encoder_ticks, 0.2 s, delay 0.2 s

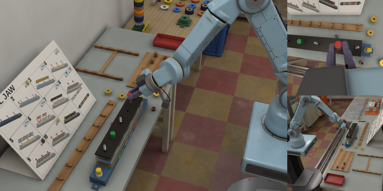R joints -6 28 19 119 46 -22 -35, 603 189 152, 73 19 -66, 26 -97 2, 16. Torso joints 505. Base. Camera 238 1088 1003, 25 -71 -66, -94 -33 0
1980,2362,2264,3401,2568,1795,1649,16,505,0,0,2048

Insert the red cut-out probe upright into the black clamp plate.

1954,2406,2284,3412,2603,1637,1758,8,506,0,0,2048
